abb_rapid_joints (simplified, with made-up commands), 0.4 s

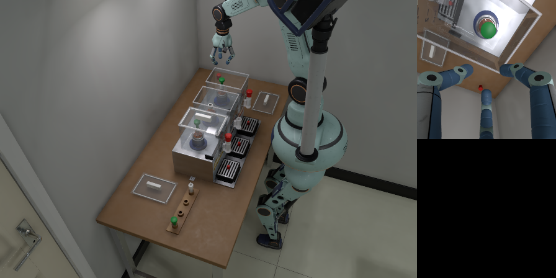R joints 22 13 108 2 52 -21, 419 -166 1083, 4 -2 -100, 100 -5 4, 46, tips 0 -31 147, 27 15 146, -26 15 147. Torso joints 308. Base. Camera -76 1237 2078, 26 -64 -72, -93 -36 -2
MoveAbsJ [21.9,12.6,107.7,2.4,52.4,-20.6], v10, fine, tool0;
g_MoveTo 45.8;
Set_thumb [0.0,-31.3,146.8];
Set_index [26.9,15.3,146.3];
Set_middle [-26.4,15.1,146.5];
Set_torso [308.3];
Set_base [0.0,0.0,0.0];

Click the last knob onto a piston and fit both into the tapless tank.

MoveAbsJ [29.7,20.8,98.5,4.5,49.9,-24.8], v300, fine, tool0;
g_MoveTo 45.5;
Set_thumb [0.0,-31.3,146.9];
Set_index [27.0,15.4,146.2];
Set_middle [-26.5,15.0,146.4];
Set_base [-0.2,0.2,0.0];
